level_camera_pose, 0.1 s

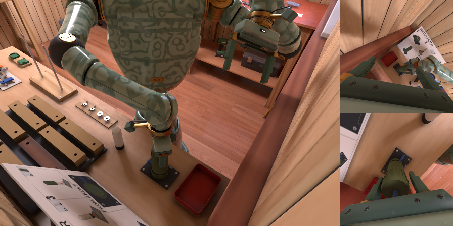R -12 576 379, 1 100 1, -21 0 98, 67. L 214 311 465, -24 67 -70, -94 -34 -1, 110. Base. Camera 1531, 2 71 70, 100 -3 0
R497644345501600501479500598067 L553578366476567430406466499110 B500500500

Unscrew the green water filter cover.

R497644345501600501526499597067
